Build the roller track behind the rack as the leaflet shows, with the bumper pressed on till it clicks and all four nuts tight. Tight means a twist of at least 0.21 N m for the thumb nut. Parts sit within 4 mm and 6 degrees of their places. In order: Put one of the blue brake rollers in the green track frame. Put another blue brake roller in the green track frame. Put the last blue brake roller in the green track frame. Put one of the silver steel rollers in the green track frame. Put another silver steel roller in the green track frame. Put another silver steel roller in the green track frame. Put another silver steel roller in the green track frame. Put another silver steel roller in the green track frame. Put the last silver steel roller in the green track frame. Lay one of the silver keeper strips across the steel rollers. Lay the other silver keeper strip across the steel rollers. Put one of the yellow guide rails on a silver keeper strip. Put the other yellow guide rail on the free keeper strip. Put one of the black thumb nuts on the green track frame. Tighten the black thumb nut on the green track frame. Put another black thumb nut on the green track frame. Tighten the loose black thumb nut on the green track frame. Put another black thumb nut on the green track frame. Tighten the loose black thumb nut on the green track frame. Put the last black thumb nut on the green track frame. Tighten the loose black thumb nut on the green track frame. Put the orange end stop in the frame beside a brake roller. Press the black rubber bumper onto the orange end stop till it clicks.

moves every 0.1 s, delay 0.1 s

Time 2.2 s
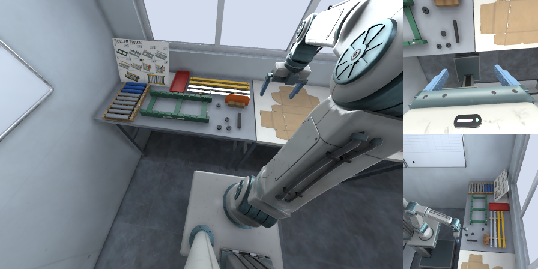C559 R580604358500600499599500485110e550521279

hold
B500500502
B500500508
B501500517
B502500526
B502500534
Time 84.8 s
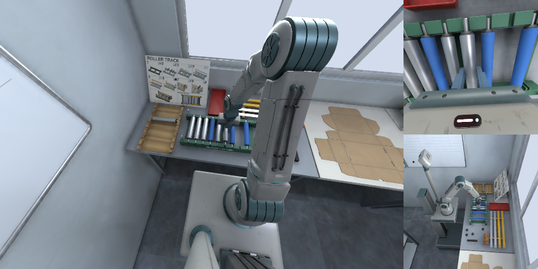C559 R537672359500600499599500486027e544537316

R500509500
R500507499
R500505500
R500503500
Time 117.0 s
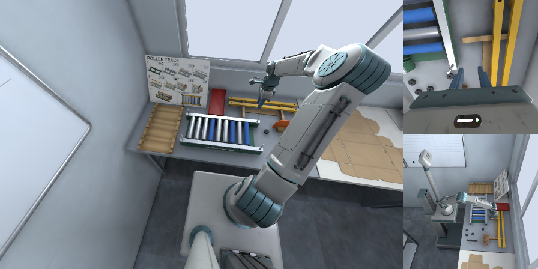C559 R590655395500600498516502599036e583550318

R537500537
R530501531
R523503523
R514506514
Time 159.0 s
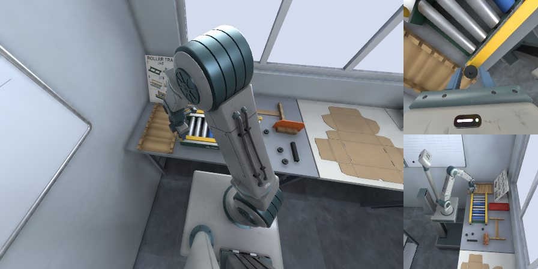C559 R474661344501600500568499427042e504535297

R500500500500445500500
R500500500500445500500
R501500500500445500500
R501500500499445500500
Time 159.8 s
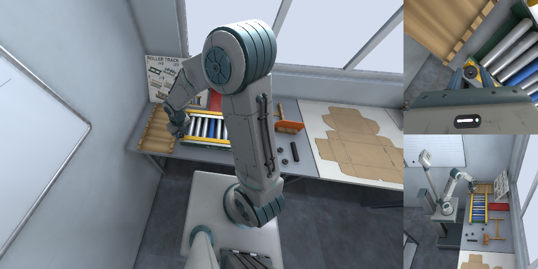C559 R474661344500600499571500570042e515535306

R501500500500446500500
R500500500500445500500
R500500500500445500500
R500500500500445500500
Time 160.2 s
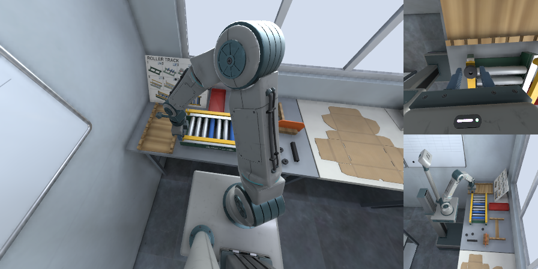C559 R474661344500600499500501600042e521536311

R500500500500445500500
R500500500500445500500
R501500500500445500500
R501500500500445500500
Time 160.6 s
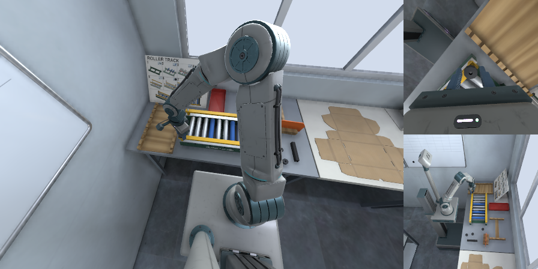C559 R474661344501600499428501570042e527538317

R501500500500445500500
R500500500500445500500
R500500500500445500500
R500500500500449501500
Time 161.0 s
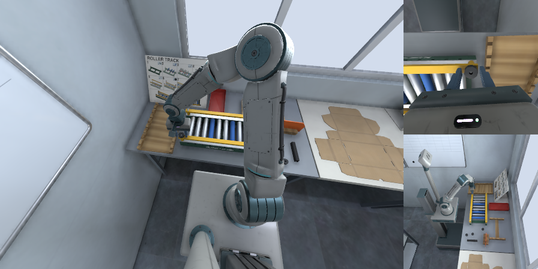C559 R474661344501600499400501497042e533542322

R500500500500468501500
R500500500500488500500
hold
R500500500500500500460
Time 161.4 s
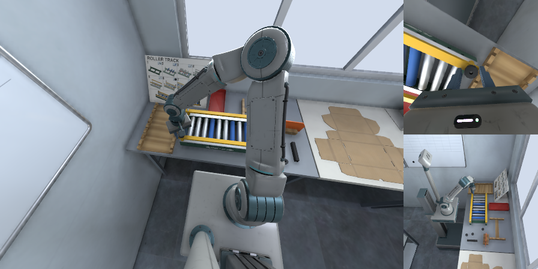C559 R474661345501600499409500459042e538545326

R501501500500500500460
R501500500500500500469
hold
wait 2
R501500500500522500500
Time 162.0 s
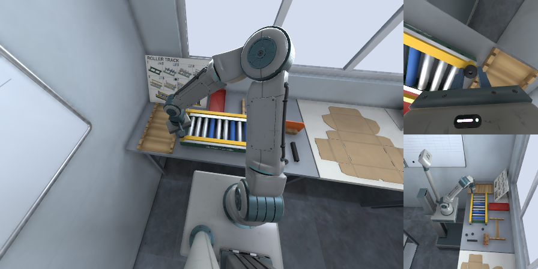C559 R474661345501600499409500459031e538545326

R501500500500545500500
R500500500500555500500
R500500500500556500500
R500500500500556500500
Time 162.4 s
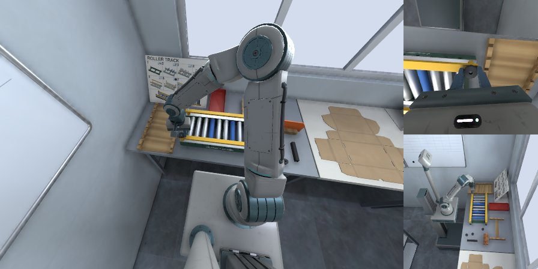C559 R474661345500600499400500498031e533542322

R500500500500555500500
R500500500500555500500
R500500500500555500500
R500500500500555500500
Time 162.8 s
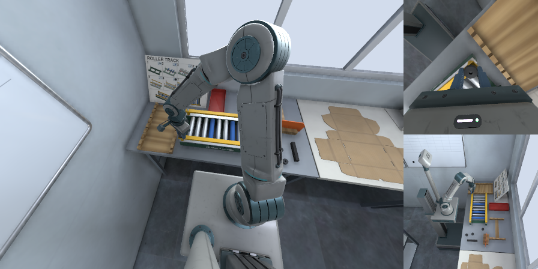C559 R474661345501600499437501577031e527538316

R500500500500555500500
R500500500500555500500
R500500500500555500500
R499500501500555500500
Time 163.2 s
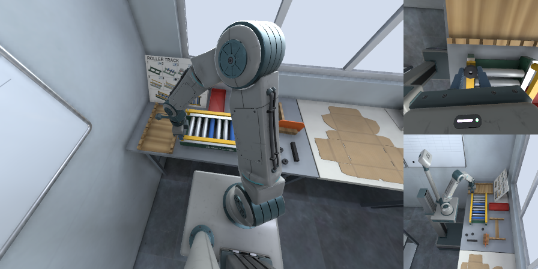C559 R474661344500600499501501600031e521536311

R499500501500555500500
R499500501500555500500
R500500501500555500500
R500500501500555500500
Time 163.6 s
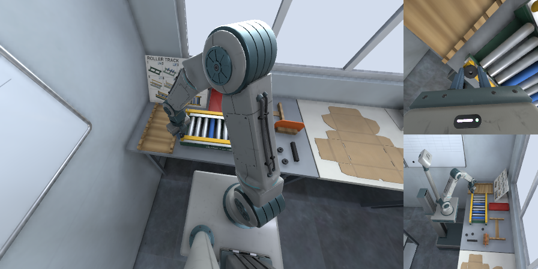C559 R474661344501600499579500561031e515535306

R500500501500555500500
R500500501500555500500
R500500501500555500500
R500500501500555500500
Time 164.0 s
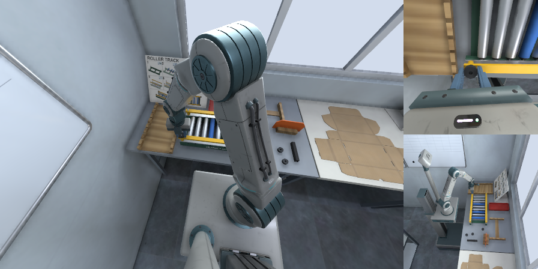C559 R474661344501600499599499486031e509534302

R500500501500555500500
R500500501500555500500
R500500501500555500500
R500500501500555500500
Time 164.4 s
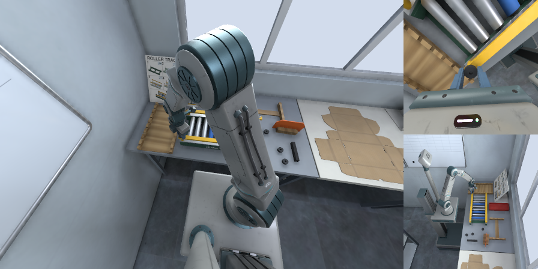C559 R474661344500600499559499419031e504535298

R501500500500555500500
R501500500500555500500
R501500500500551500515
R501500500500533500512
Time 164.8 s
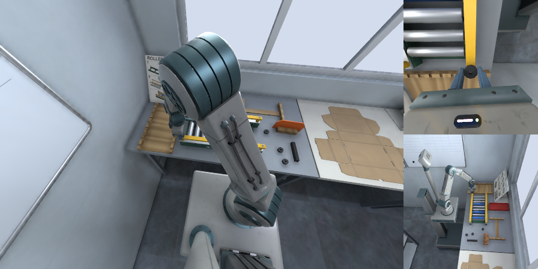C559 R474661344500600500484500401030e499535293

hold
hold
R500501500500496500500
R500500500500478500500
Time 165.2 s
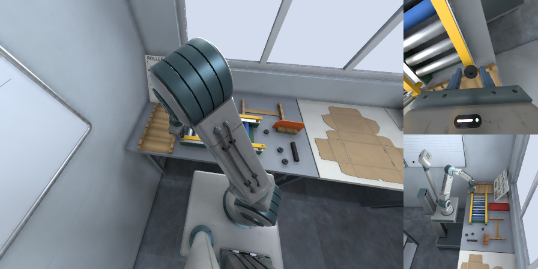C559 R474661344500600500456500410042e496536291

R500500500500458499500
R500500500500447500500
R500500500500445500500
R501499500500445500500
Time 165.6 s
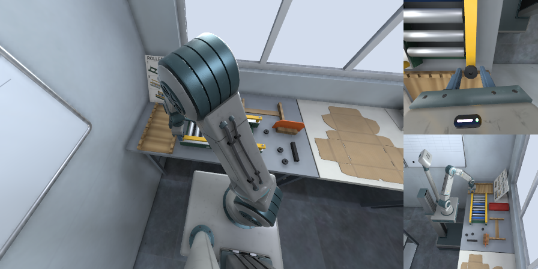C559 R474662344501600500504500400043e500535294

R500499500500444500500
R500500500500445500500
R500500500500445500500
R500500500500445500500
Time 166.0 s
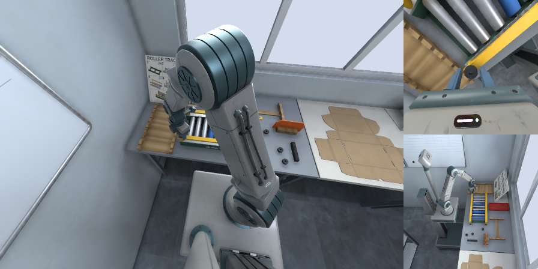C559 R474662345500600500575499434043e505535299

R500500500500445500500
R500500500500445500500
R501500500500445500500
R501500500500445500500
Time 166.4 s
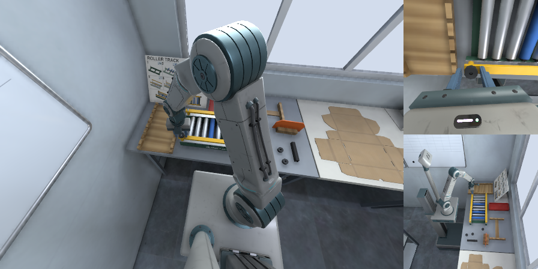C559 R474662344500600500600500508043e511535303

R500500500500445500500
R500500500500445500500
R500500500500446500500
R501500500500446500500
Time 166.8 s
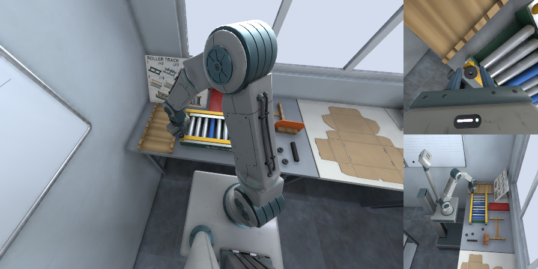C559 R474662345500600499564500577043e517535308

R500500500500445500500
R500500500500445500500
R500500500500445500500
R500500500501445500500
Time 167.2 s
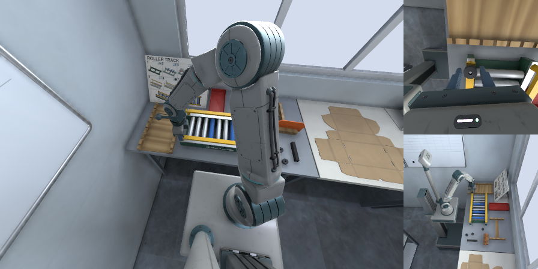C559 R474662345500600499490501600043e522537313

R500500500501445500500
R501500499500445500500
R501500500500445500500
R500500500500445500500
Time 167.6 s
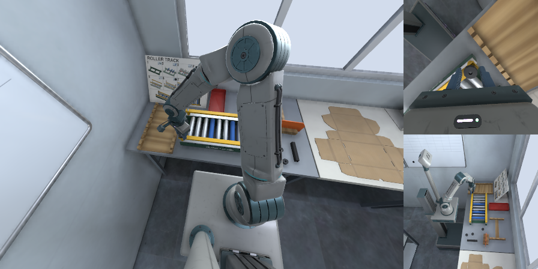C559 R474662345501600500428501570043e528539318

R500500500500445500500
R500500500500445500500
R501500500500449500500
R500500500500468500500
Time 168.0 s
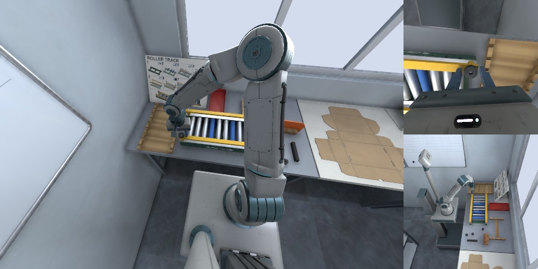C559 R474662345500600500400500497043e535543324

R500500499500488500500
R500500500500498500500
R500500500500500500460
R500500500500500500460
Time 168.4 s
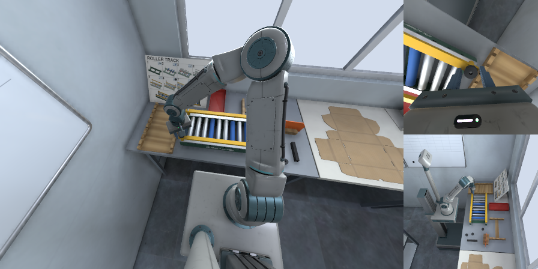C559 R474662344501600500409500459042e538545326

R500500500500500500460
hold
hold
hold
R501500500500523500500
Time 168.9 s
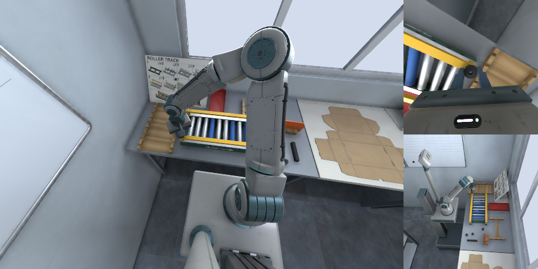C559 R474662345500600500409500459031e537545326

R501500500500545500500
R501500500500555500500
R500500500500555500500
R500500500500555500500
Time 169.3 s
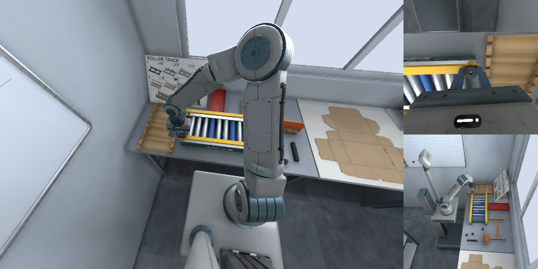C559 R474662345500600499402500518031e533542322

R500500500500555500500
R500500500500555500500
R500500500500555500500
R500500500500555500500
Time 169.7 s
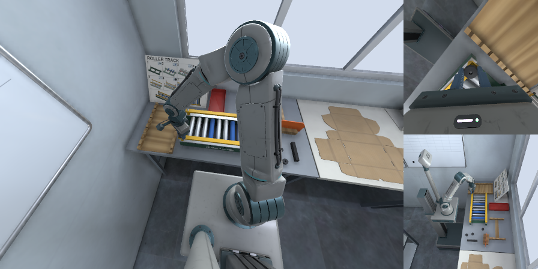C559 R474662345500600499444501583031e527538317

R500500500500555500500
R500500500500555500500
R500500500500555500500
R500500500500555500500
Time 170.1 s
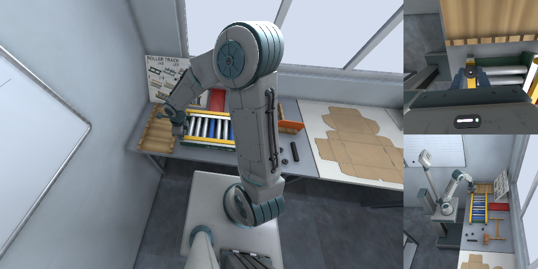C559 R474662344500600500521500598031e520536311

R500500501500555500500
R500500501500555500500
R500500501500555500500
R500500501500555500500
